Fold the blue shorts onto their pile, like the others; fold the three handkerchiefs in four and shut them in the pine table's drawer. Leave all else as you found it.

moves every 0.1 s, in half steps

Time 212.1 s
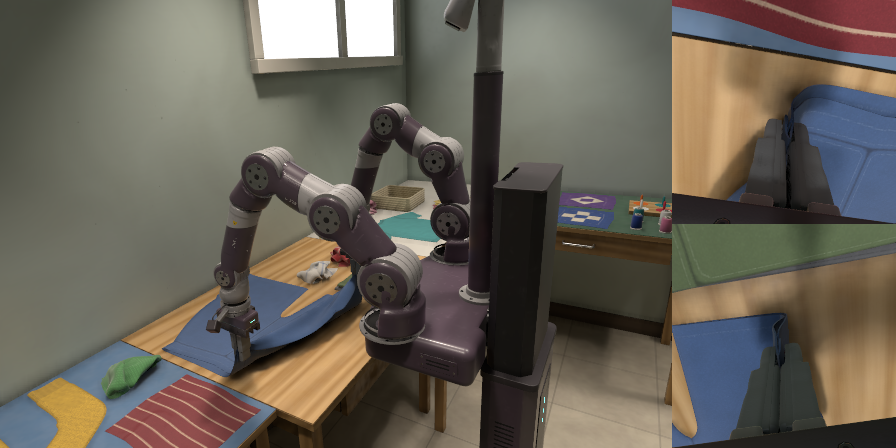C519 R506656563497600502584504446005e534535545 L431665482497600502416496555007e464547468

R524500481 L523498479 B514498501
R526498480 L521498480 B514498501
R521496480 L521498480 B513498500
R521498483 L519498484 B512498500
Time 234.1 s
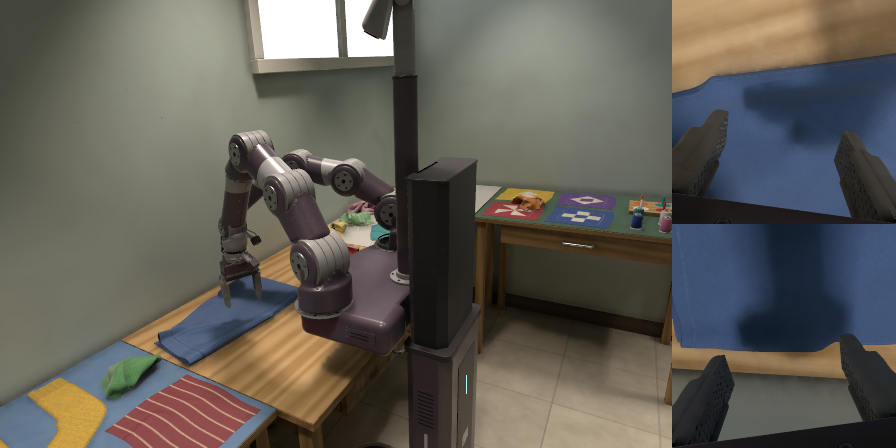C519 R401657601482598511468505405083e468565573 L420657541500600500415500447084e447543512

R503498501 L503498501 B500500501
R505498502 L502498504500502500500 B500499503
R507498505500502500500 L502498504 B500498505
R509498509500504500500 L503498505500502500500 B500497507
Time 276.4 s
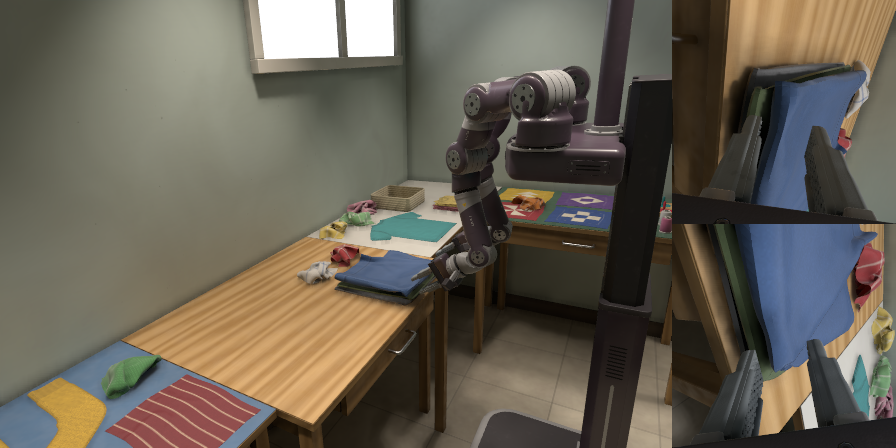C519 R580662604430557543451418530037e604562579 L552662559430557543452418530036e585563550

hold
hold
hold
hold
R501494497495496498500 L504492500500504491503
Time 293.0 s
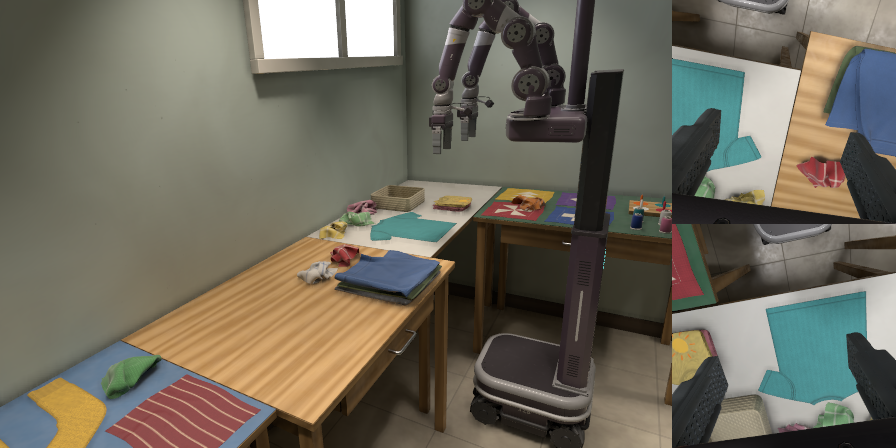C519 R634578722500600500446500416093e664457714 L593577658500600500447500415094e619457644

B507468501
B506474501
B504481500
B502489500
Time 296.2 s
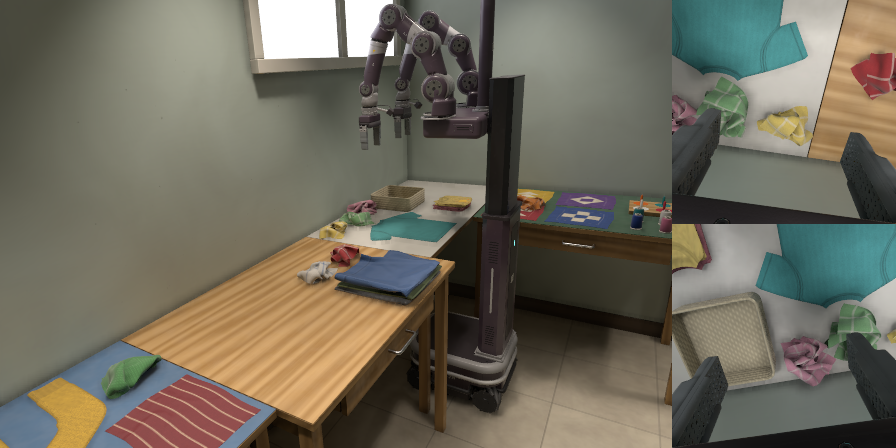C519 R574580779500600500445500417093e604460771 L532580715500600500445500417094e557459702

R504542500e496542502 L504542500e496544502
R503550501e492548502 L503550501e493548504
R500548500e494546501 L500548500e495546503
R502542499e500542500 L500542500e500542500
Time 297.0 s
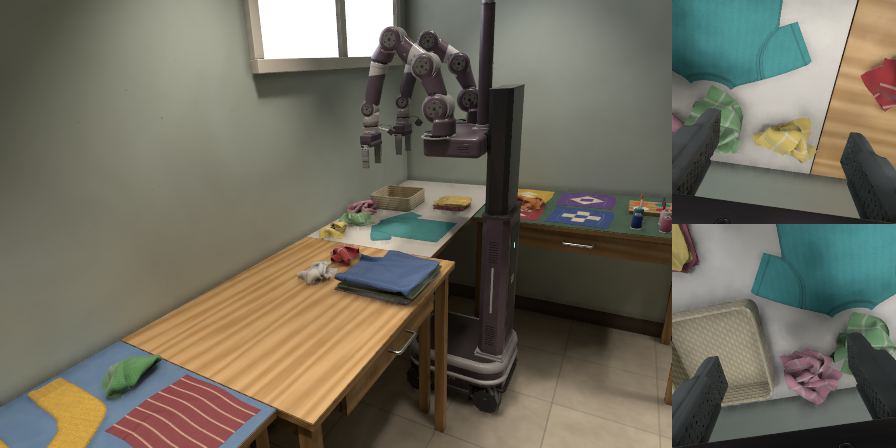C519 R574599779500600500445500417093e603479771 L532600715500600500445500416094e556478703

R503540501e500542500 L501540502e500542500
R502538499e502540499 L502538499e502540499
R502534499e504538498 L504534498e504538498
R504524498e510532497 L504524498e509530496
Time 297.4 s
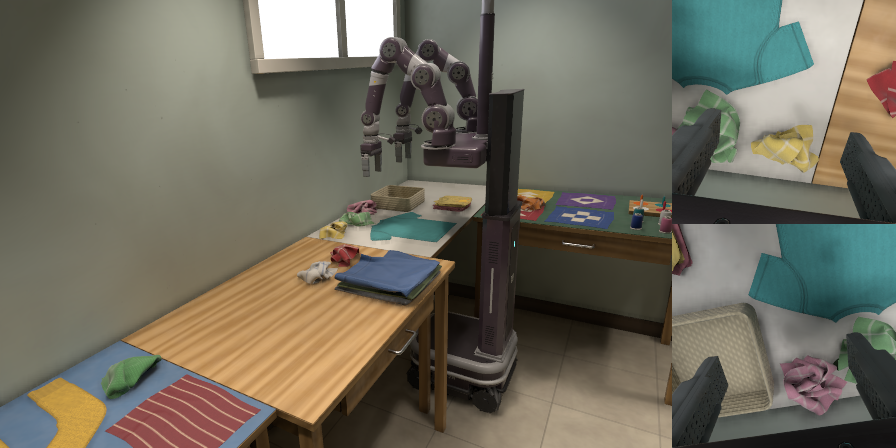C519 R574608779500600500445500417093e603488771 L532608715500600500445500416094e557487702

R504512498 L502510499e507518496
hold
hold
hold
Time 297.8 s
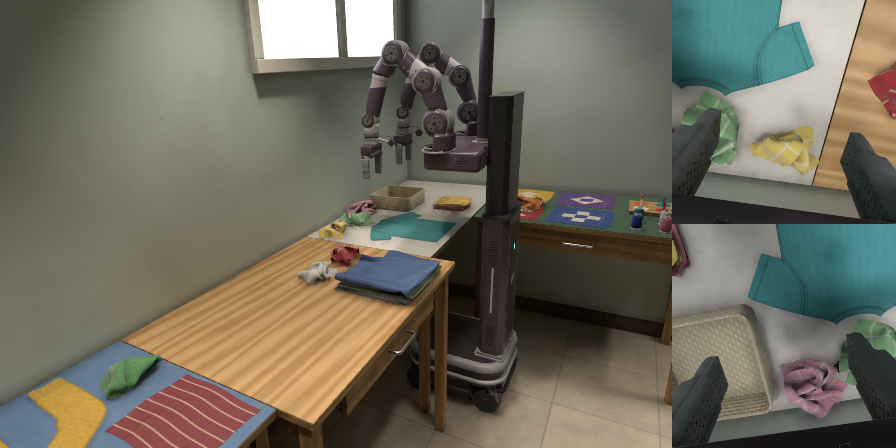C519 R574610779500600500445500417093e605490771 L532610715500600500445500416094e558489702

hold
L492512502500494500497
L481526503500486500492
L469538504500478500500
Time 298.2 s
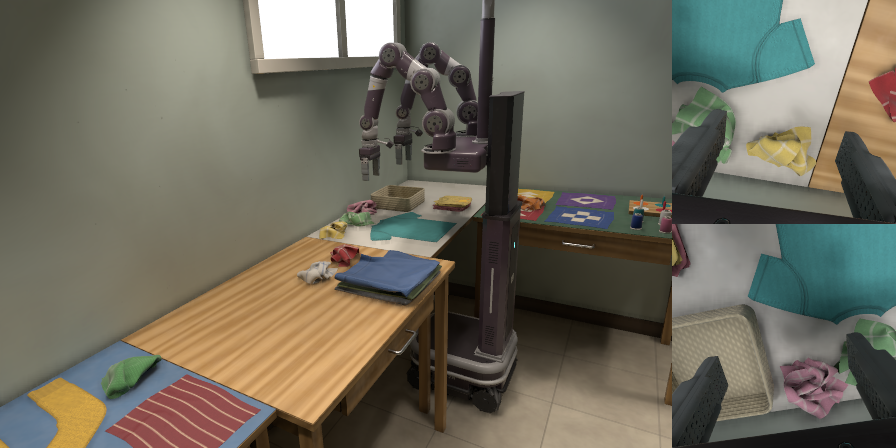C519 R574610779500600500445500417093e604490771 L530613716500600500449500414086e555491703

L458548505500474500494
L453552505500472500500
L456552506501470502495
L460550504501470502500
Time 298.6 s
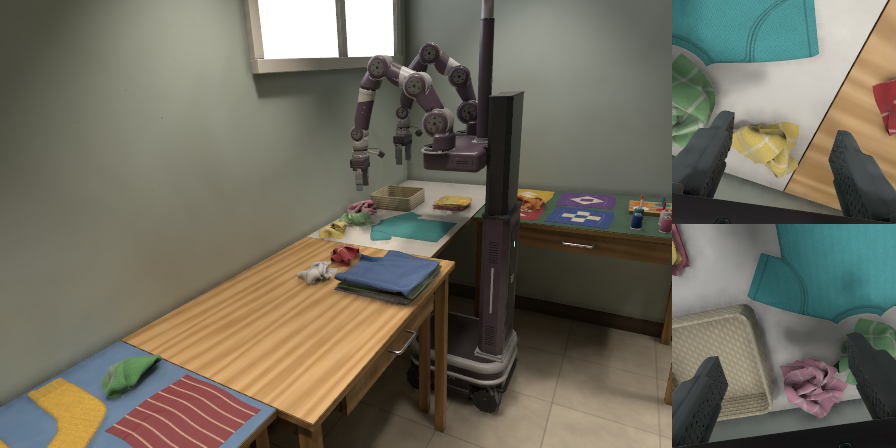C519 R574610779500600500445500417093e604490771 L520624717501600500469500405075e543502706

L460550504501470502494
L462548505499472503500
L464548504499472503494
L464548504501470502500
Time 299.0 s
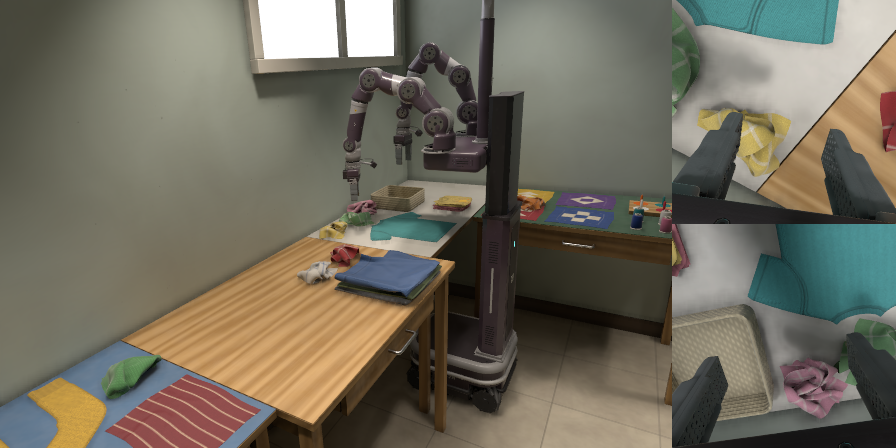C519 R574610779500600500445500417093e605490771 L511635718501600499490500401063e535513708

L466548504501470502495
L469546504501470502500
L470544504501470502494
L474544502501470502500
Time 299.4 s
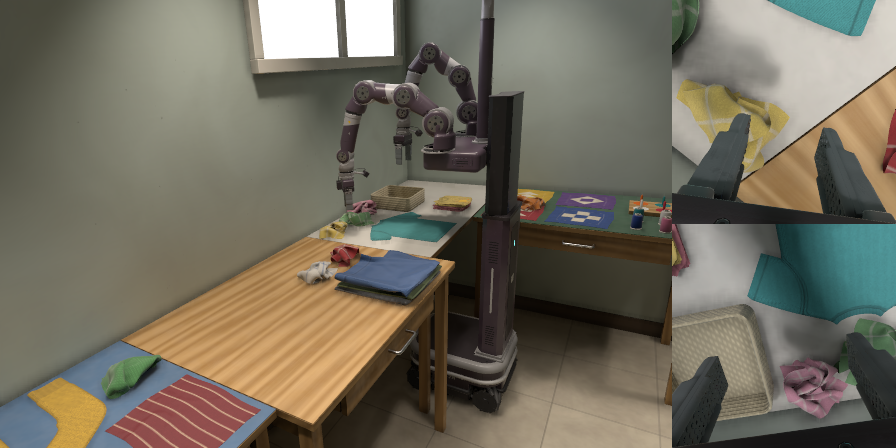C519 R574610779500600500445500417093e605490771 L505645719501600500510500401052e529524709

L476544501501472502496
L477544503501476502500
L479542502501482502500
L480542501499486503500
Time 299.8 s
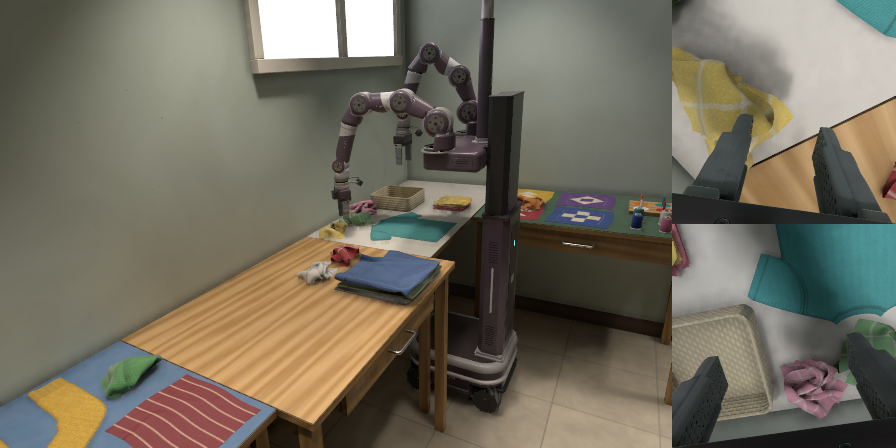C519 R574610779500600500445500417093e605490771 L498656719501600500531500405048e525535709

L481542503499490503495
L483540502501490502500
L485538501501490502500
L487534502501492502500
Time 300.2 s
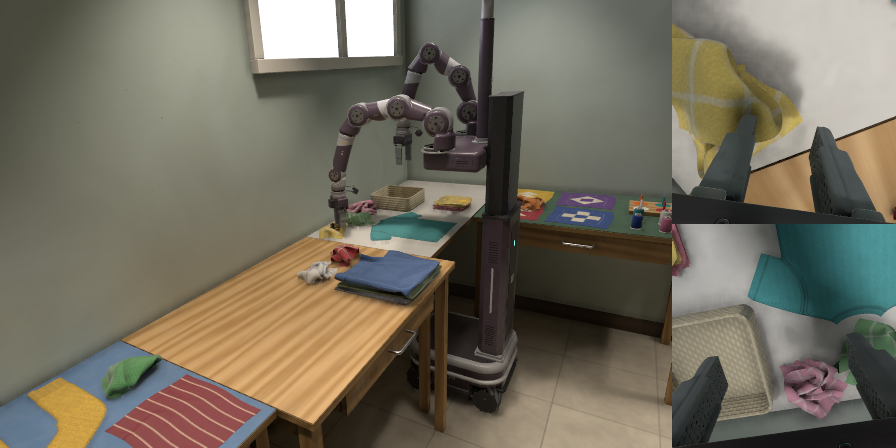C519 R574610779500600500445500417093e605490771 L494666720500600500539500408043e523545710

L491528500501494502497
L495520498500494500500
L497514499500496500500
hold
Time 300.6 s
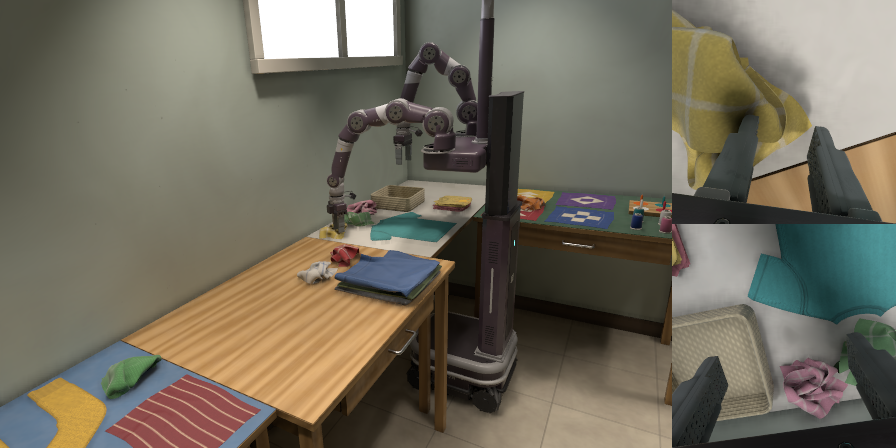C519 R574610779500600500445500417093e605490771 L492671719501600500543500410040e522551709

hold
R503498501
hold
hold
L501498497500494500500
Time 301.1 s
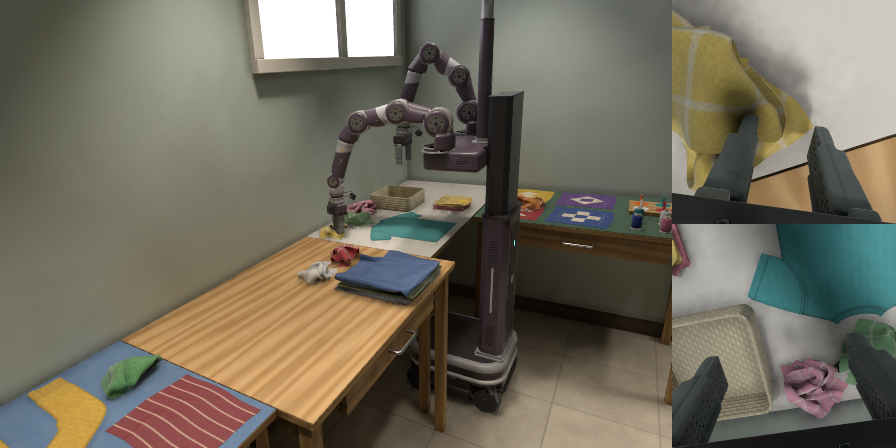C519 R574610779500600500445500417093e605490771 L492671719500600500543500410040e522551709

L500498496500486500497
L501498493500480500500
L500498491500476500500
L499498489501472502500
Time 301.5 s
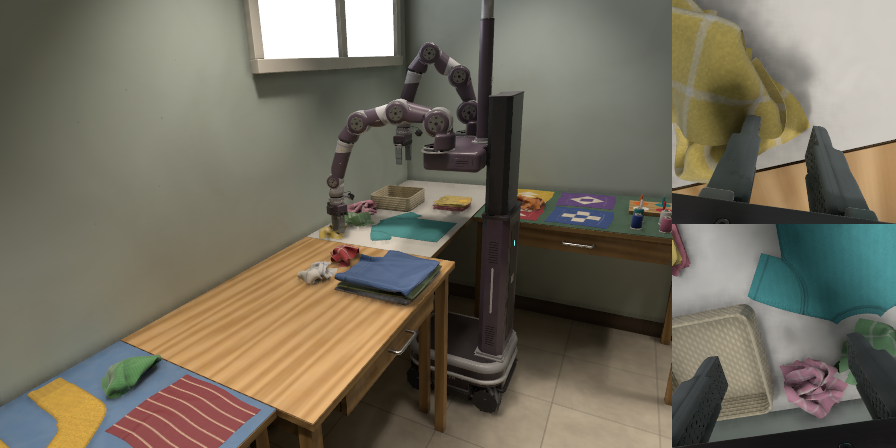C519 R574610779500600500445500417093e605490771 L492671718501600500555500416037e521551708

L500500491501472502497
L501500493500472500500
L500498496500472500500
L500498496500472500500
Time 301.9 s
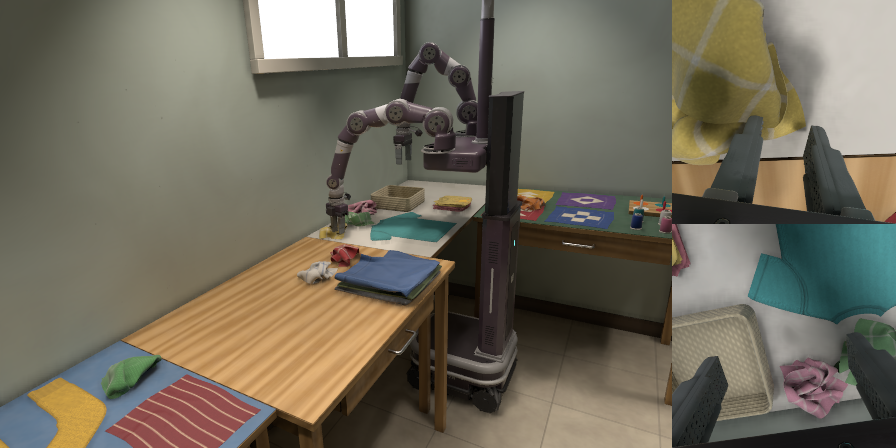C519 R574610779500600500445500417093e605490771 L491672716500600500572500430034e521552707

L501500497500472500500
L501504497500474500500
L502510499500476500497
L503518501500476500500
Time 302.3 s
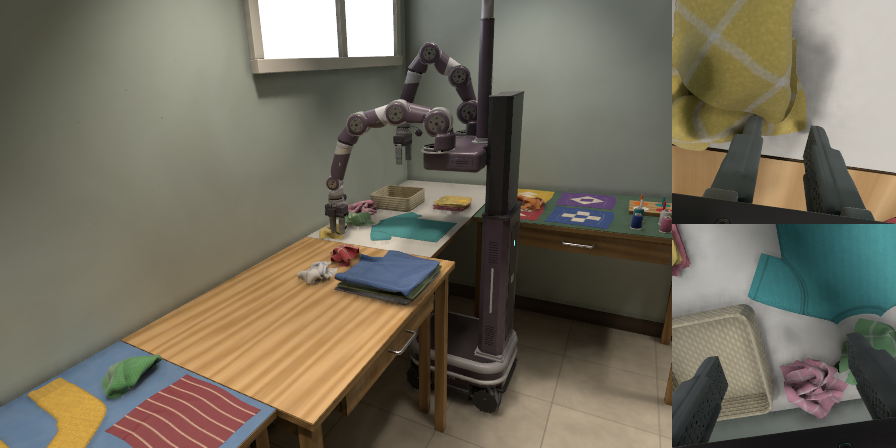C519 R574610779500600500445500417093e605490771 L491673716500600500584500446033e521553707

L504524500500478500500
L502520499500484500500
L502516499500492500500
L502510499
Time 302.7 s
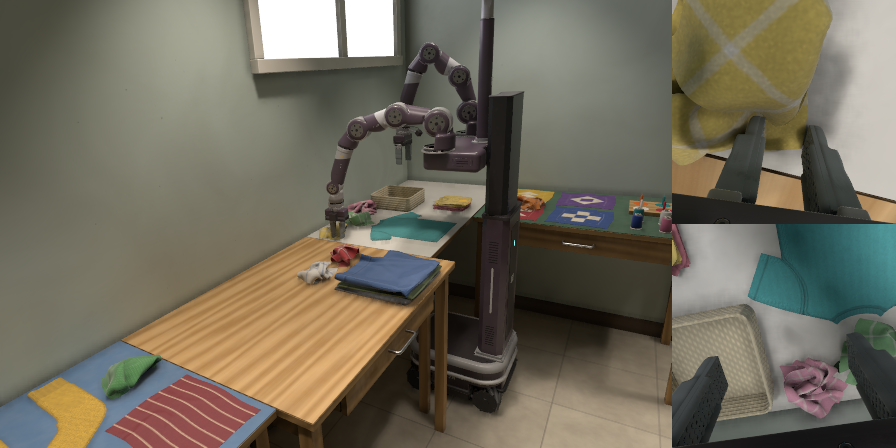C519 R574610779500600500445500417093e605490771 L491678716501600500590499457031e521558707

L503506501
L504504500
L504506498
hold
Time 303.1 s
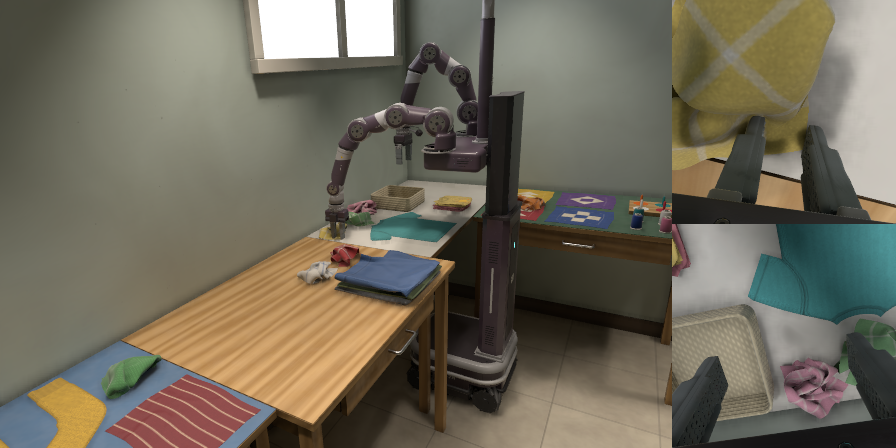C519 R574610779500600500445500417093e604490771 L491678716500600500590500457031e521559707

hold
L504506498498500501495
L504504498
hold
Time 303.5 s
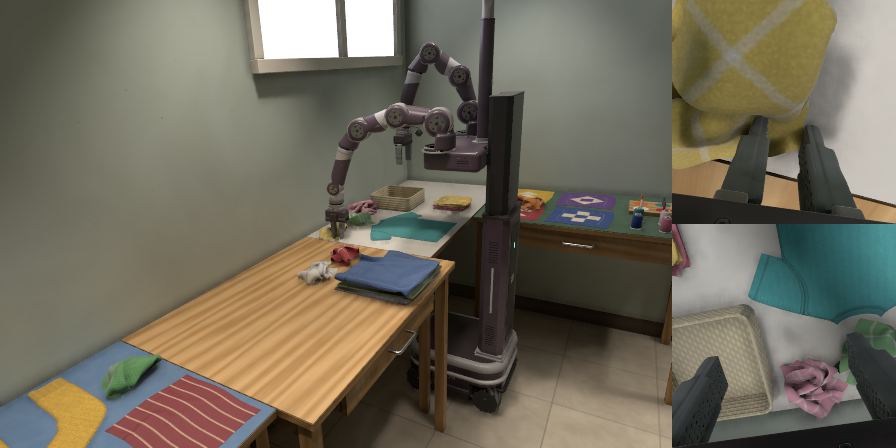C519 R574610779500600500445500417093e604490771 L491678716500600500590500457026e521559707

L504504500
L504504500500500500495
hold
hold
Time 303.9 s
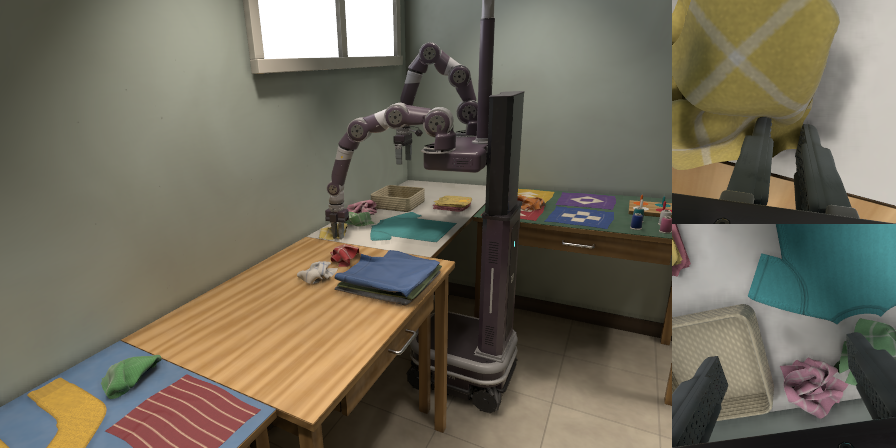C519 R574610779500600500445500417093e605490771 L491678716499600500591501458022e521558707

L504504498499500498494
hold
hold
hold
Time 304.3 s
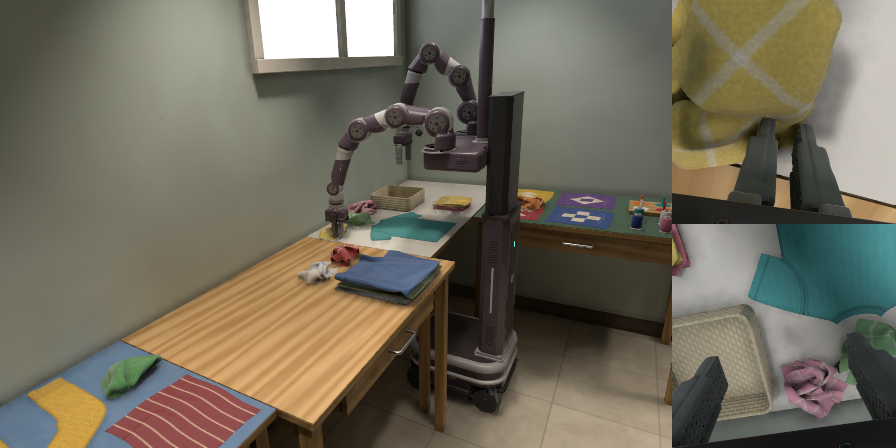C519 R574610779500600500445500417093e605490771 L491678716500600500591500458016e521559707

L505504497500500500495
hold
hold
hold
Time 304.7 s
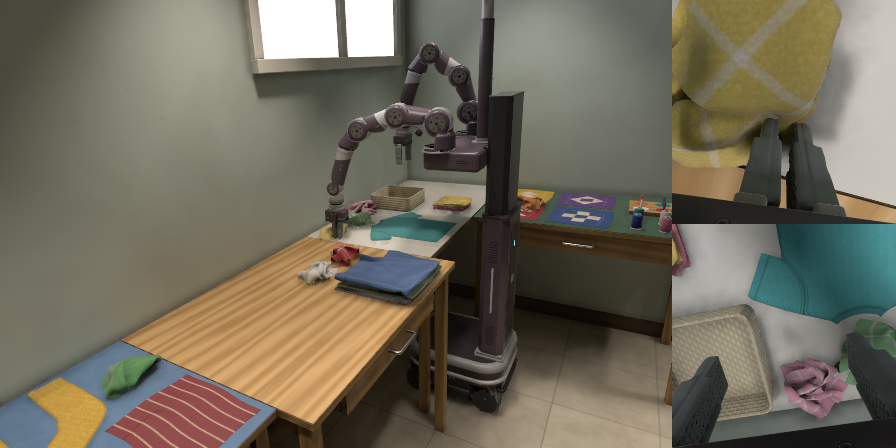C519 R574610779500600500445500417093e605490771 L491678716500600501591501458011e521559707

L505504497499502498494
L505504497499502498494
hold
L506504499498500501500
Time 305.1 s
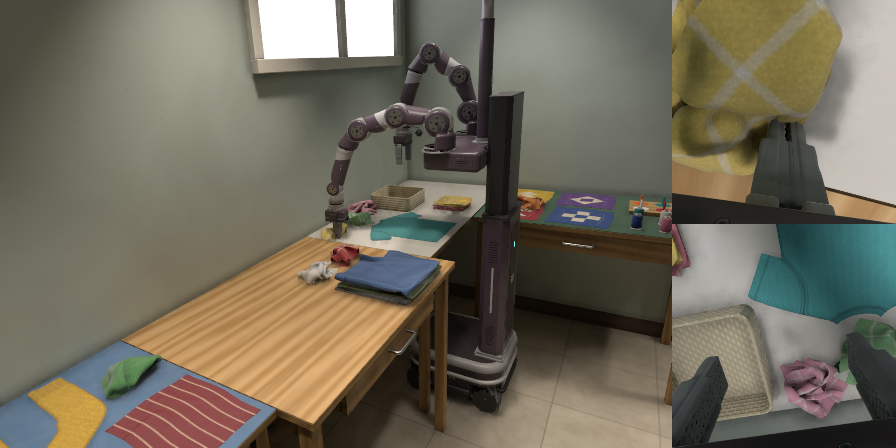C519 R574610779500600500445500417093e605490771 L491678716500600501590500457003e521559707

hold
hold
L504504498
hold
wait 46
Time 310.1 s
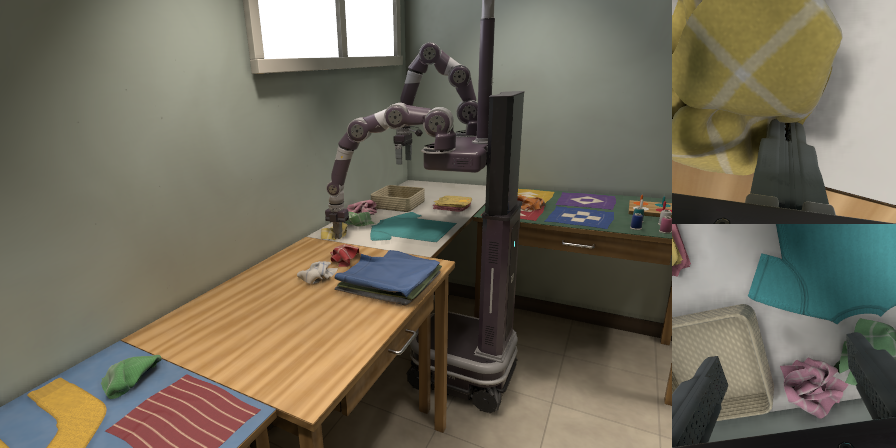C519 R574610779500600500445500417093e605490771 L491678716500600500591500458003e521559707

L505496497
L504488496
L503476496
L504466496
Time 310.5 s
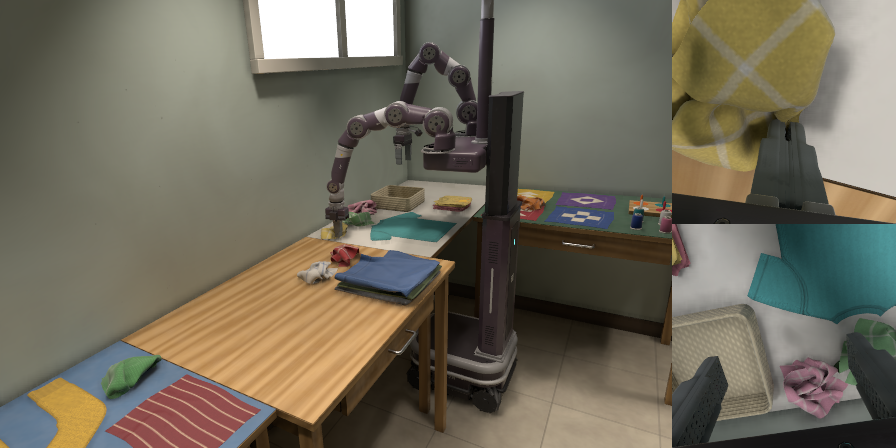C519 R574610779500600500445500417093e605490771 L491676715500600500590500457002e521556707

L506462495
L506462495
L508464494
L508466494
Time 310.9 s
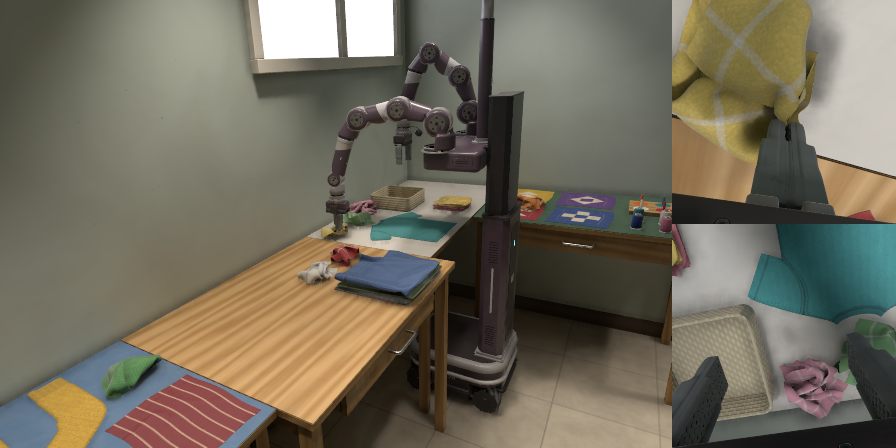C519 R574610779500600500445500417093e605490771 L492668714499600500590500457002e521547706

L509468496
L509472496
L507480496
L505486497
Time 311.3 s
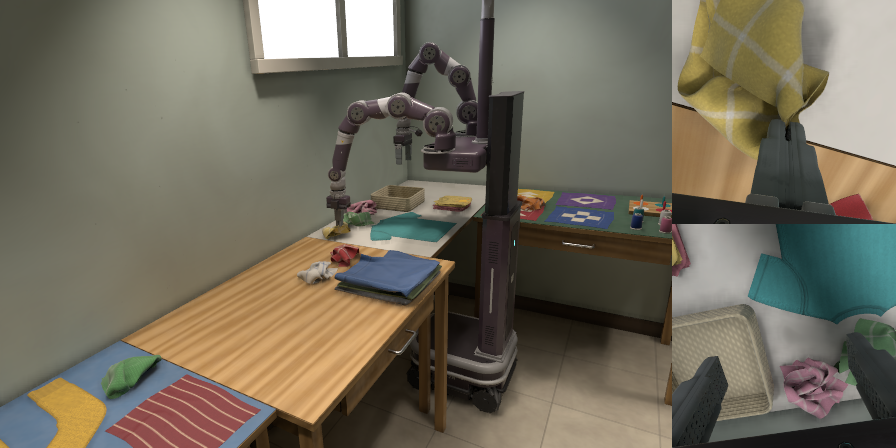C519 R574610779500600500445500417093e605490771 L494662713500600500590500457002e522542705

L504492498
hold
hold
hold
R504498503500494500500 L503482501
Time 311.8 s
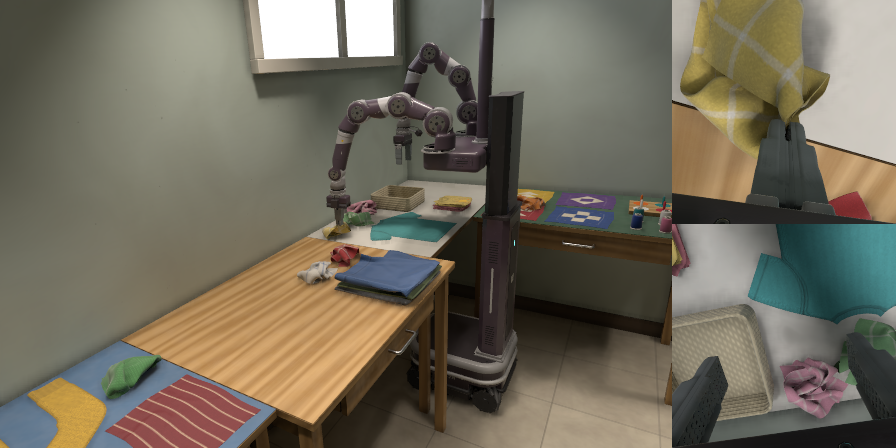C519 R574610779500600500445500417093e605490771 L494662713500600500590500457002e522541705

R504494504498488501500 L504464500500502500500
R507490505497484504500 L504448500
R509488509497478504500 L504436500500502500500
R509488509497476504500 L504430500
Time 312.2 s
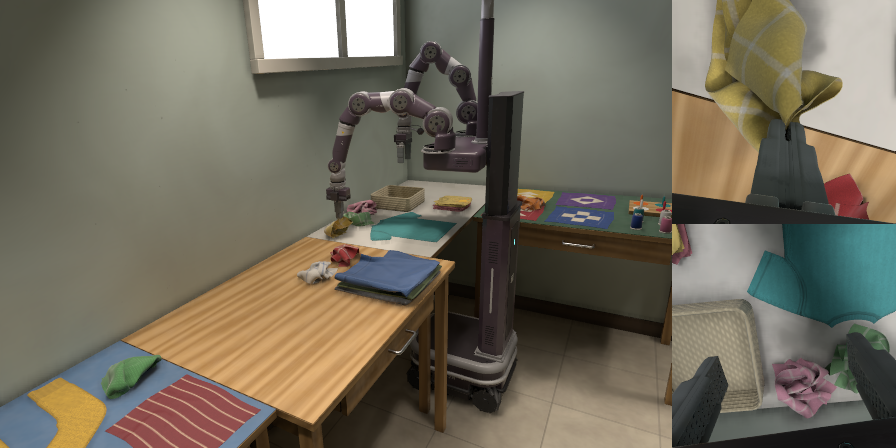C519 R574608780499600499454498411093e607488772 L494653713500600500590500456002e524531704

R507486510497476504500 L504430500499502498500
R507486510497476504500 L504432500499504498500
R509484509497476504500 L505434502
R509484509497476504500 L505434502500502500500
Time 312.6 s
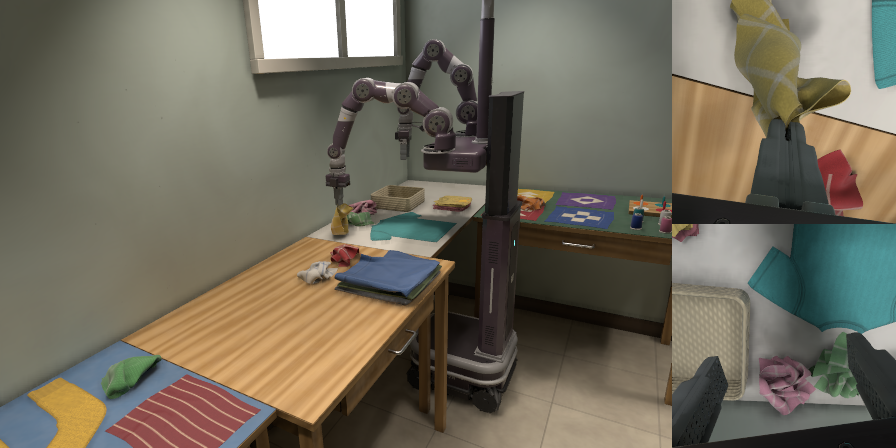C519 R576605782496600496473495404093e611487773 L495637713500600500589500454002e529519703

R509484509496476502500 L507434501500502500500
R507484510496476502500 L507436501499502498500
R507482510497476504500 L507438501499502498500
R507482510498476505500 L510438502500504500500
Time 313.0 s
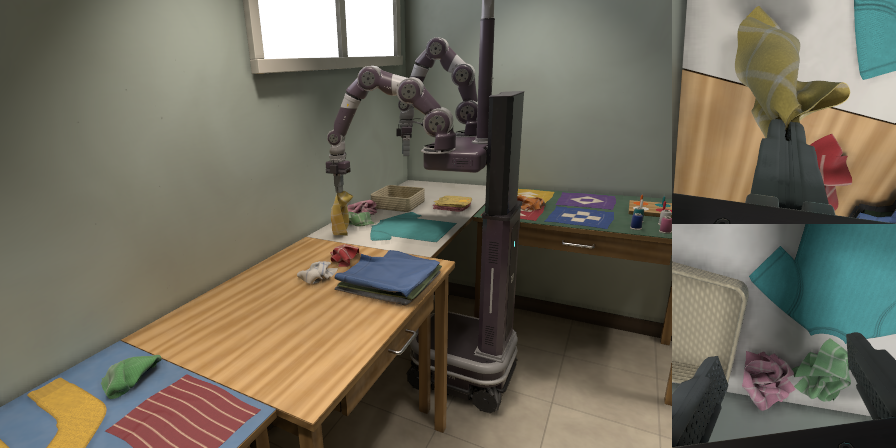C519 R577602784495600492492492401093e614485774 L496623713500600500588500453002e535509702

R508482512498476505500 L515438504
R511480513498474505500 L521436507499502498500
R508478512498474505500 L526436512499502498500
R509476513498476505500 L532438515
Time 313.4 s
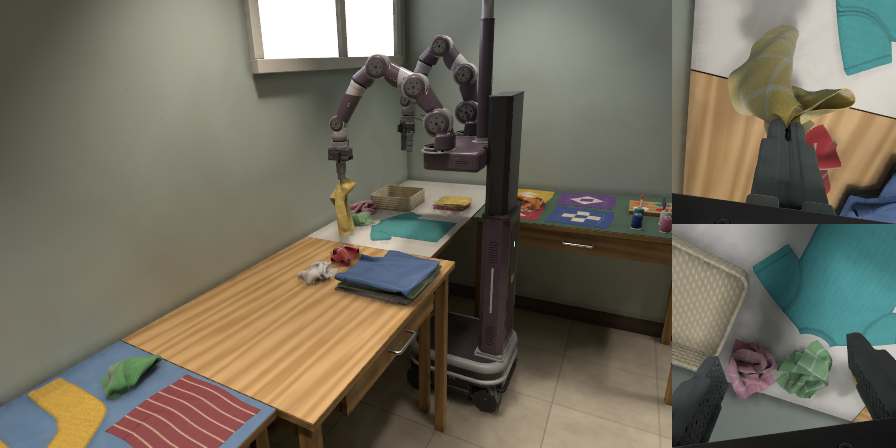C519 R579597787493599490512491401093e619483775 L500609715500600500587500451002e543499701

R509476513496476506500 L538440517502502499500
R508476512496474506500 L539442516502504499500
R507476510499476507500 L542444517499504498500
R504478509499476507500 L543448519
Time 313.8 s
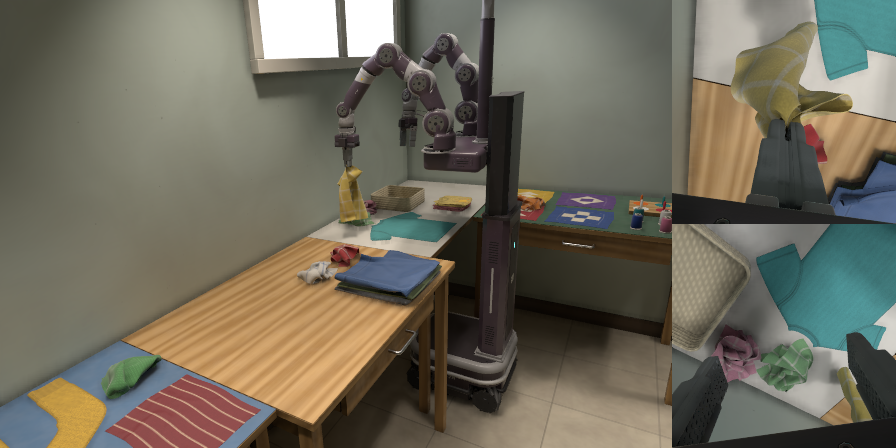C519 R580592790490598486531490405093e624481775 L508597719499600500586501449002e553490700

R503478505496474506500 L543452519499502498500
R502480504497474508500 L542456517
R500482500498474510500 L541458515502502499500
R499482498496474511500 L543462514502502499500
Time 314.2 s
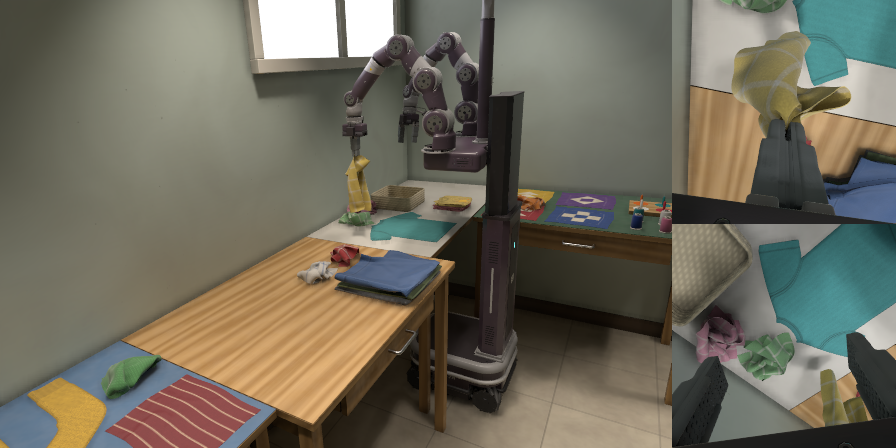C519 R580588791487597482550491414093e627480775 L517587723499600500585501448002e563484699

R497482499496474511500 L546464515501502497500
R496482500497472513500 L545464518499502498500
R496482500497472513500 L547466517499502498500
R497484499497472513500 L548470516502502499500
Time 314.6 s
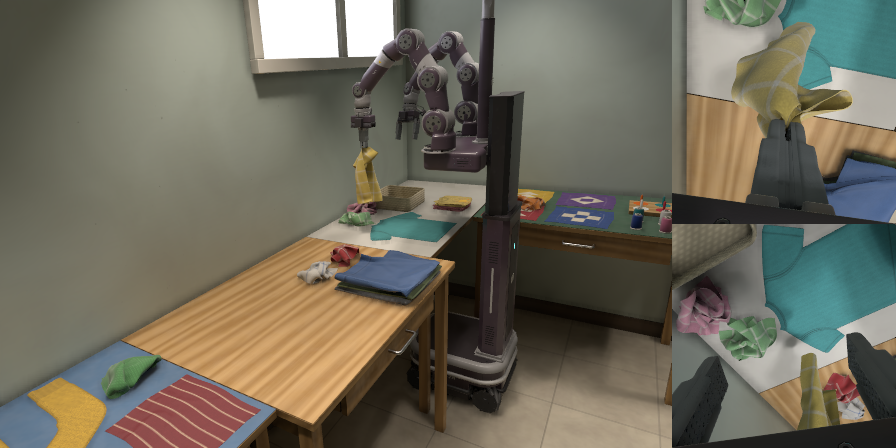C519 R579584791483596477566493425093e628480775 L525580726500600500585500447002e573480697

R499486498497474513500 L550474515502502499500
R499486498496476511500 L547478513
R497488499496478509500 L539482512499502498500
R497492499497484508500 L531486509
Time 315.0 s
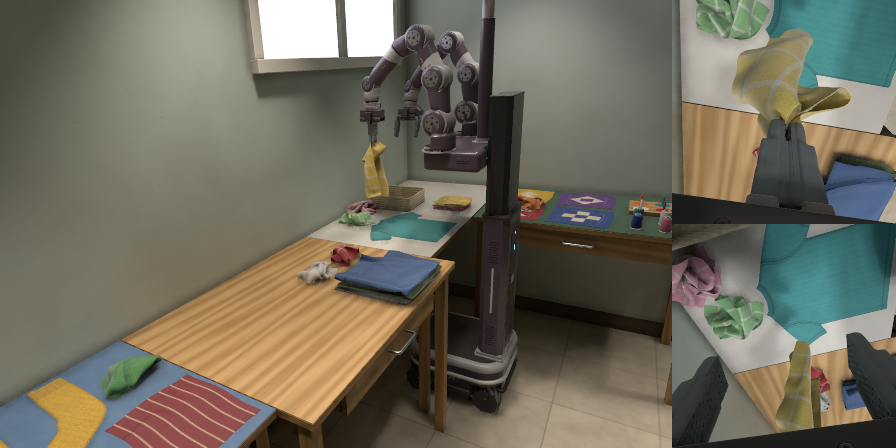C519 R578581791480593470581498441093e629480776 L536575729499600500584500446002e580477694

R499494498498490505500 L521492507
R499496498 L513496503
hold
L502498499
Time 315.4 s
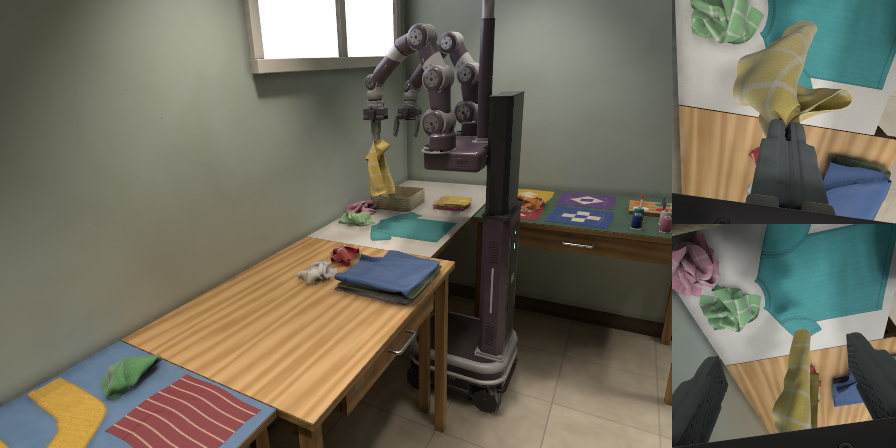C519 R578581791479593468583500445093e629480776 L539574730500600500584500445002e582477693

hold
hold
hold
hold
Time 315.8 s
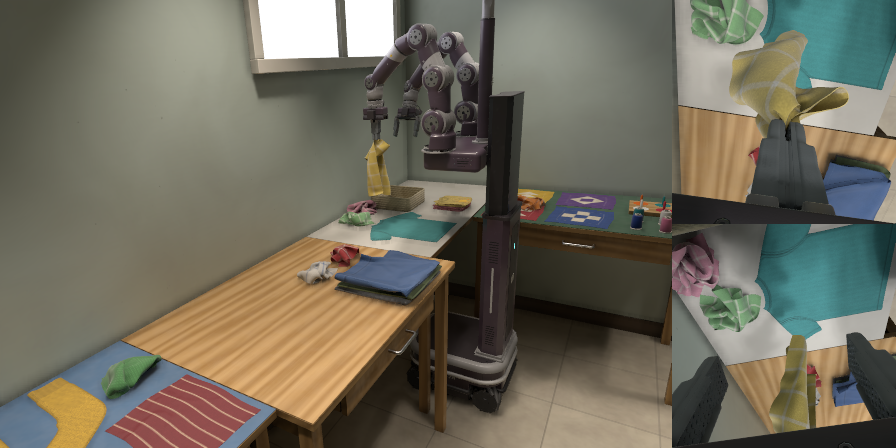C519 R578581791479593468583500445093e629480776 L538574730500600500584500445002e582477693

hold
hold
hold
hold
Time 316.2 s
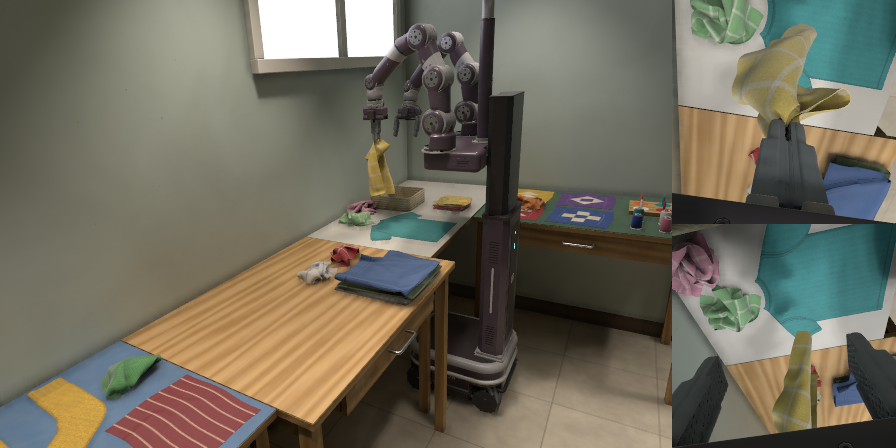C519 R578581791479593468583500445093e629480776 L538574730500600500584500445002e582477693

hold
hold
hold
hold
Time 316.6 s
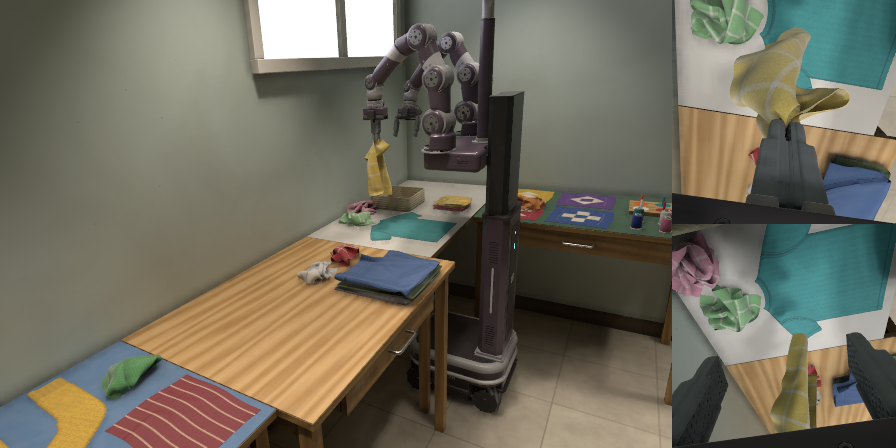C519 R578581791479593468583500445093e629480776 L538574730500600500584500445002e582477693

hold
hold
hold
hold
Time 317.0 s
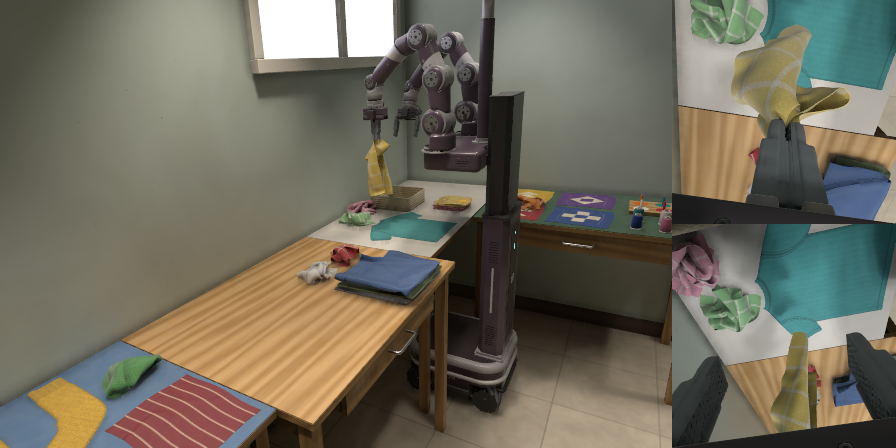C519 R578581791479593468583500445093e629480776 L538574730500600500584500445002e582477693

hold
hold
hold
hold
